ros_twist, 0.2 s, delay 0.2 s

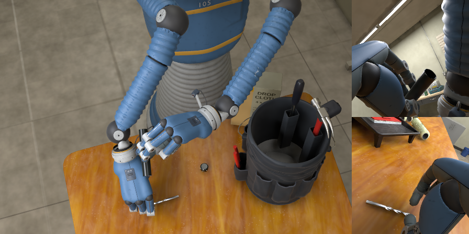R 833 -439 30, 5 13 -99, 99 -11 4, 11, tips 29 49 176, 32 101 178, 11 70 120, -18 64 107. L 791 -412 307, 22 -81 -54, -30 47 -83, 21, tips 26 -50 198, 42 -96 200, 11 -97 199, -19 -69 90. Camera 1625 -503 1782, -53 12 -84, 28 96 -4

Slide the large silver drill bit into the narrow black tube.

right_twist: {linear: {x: 0.004, y: 0.002, z: -0.049}, angular: {x: 0.00, y: 0.00, z: 0.05}}
right_gripper: {position: 0.011}
right_thumb: {thumb_x: 0.000, thumb_y: 0.000, thumb_z: 0.000}
right_index: {index_x: 0.000, index_y: 0.000, index_z: 0.000}
right_middle: {middle_x: 0.000, middle_y: 0.000, middle_z: 0.000}
right_ring: {ring_x: 0.000, ring_y: 0.000, ring_z: 0.000}
left_twist: {linear: {x: 0.000, y: 0.000, z: 0.000}, angular: {x: 0.00, y: 0.00, z: 0.00}}
left_gripper: {position: 0.007}
left_thumb: {thumb_x: 0.000, thumb_y: 0.000, thumb_z: 0.000}
left_index: {index_x: 0.000, index_y: 0.000, index_z: 0.000}
left_middle: {middle_x: 0.000, middle_y: 0.000, middle_z: 0.000}
left_ring: {ring_x: 0.000, ring_y: 0.000, ring_z: 0.000}
